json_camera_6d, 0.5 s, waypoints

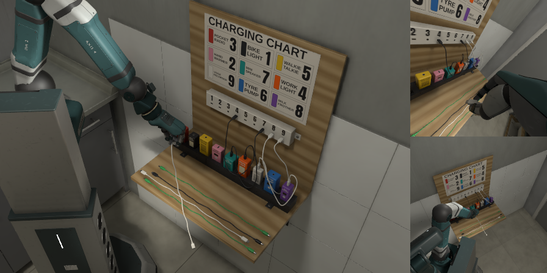R -99 20 1312, -2 63 77, 93 30 -23, 1, tips 15 35 124, 16 57 126, 7 45 63. Base. Camera 1989, 0 -74 -67
{"arm": {"position": [-0.099, 0.020, 1.312], "rotation": [0.380, -0.711, 0.592, 0.925, 0.304, -0.228], "gripper": 0.001, "thumb": [0.015, 0.035, 0.124], "index": [0.016, 0.057, 0.126], "middle": [0.007, 0.045, 0.063]}, "base": [0.000, 0.000, 0.000]}

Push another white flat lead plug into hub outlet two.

{"arm": {"position": [-0.098, 0.020, 1.312], "rotation": [0.377, -0.712, 0.593, 0.926, 0.304, -0.225], "gripper": 0.000, "thumb": [0.017, 0.046, 0.120], "index": [0.018, 0.046, 0.122], "middle": [0.006, 0.045, 0.063]}, "base": [0.098, -0.008, -0.166]}
